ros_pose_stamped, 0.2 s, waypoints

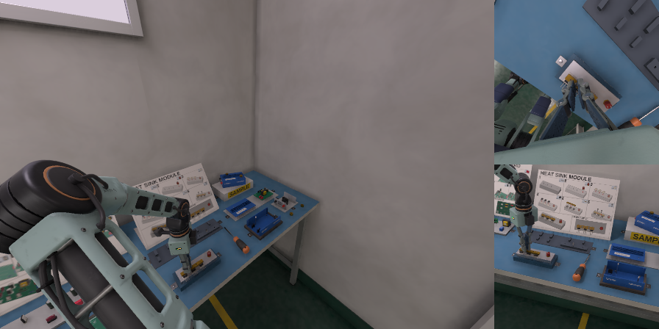R 400 -231 919, 0 0 -100, 62 -79 0, 8. Base. Camera -33 56 1569, 46 -78 -42, -86 -50 0
pose: {position: {x: 0.3998, y: -0.2309, z: 0.9187}, orientation: {x: 0.945, y: 0.327, z: 0.002, w: 0.001}}
gripper: {position: 0.0075}
base: {forward: 0.0000, left: 0.0000, turn_left: 0.000}

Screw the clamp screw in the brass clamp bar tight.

pose: {position: {x: 0.3998, y: -0.2309, z: 0.9186}, orientation: {x: 0.947, y: 0.323, z: 0.000, w: 0.002}}
gripper: {position: 0.0000}
base: {forward: 0.0001, left: 0.0001, turn_left: 0.000}
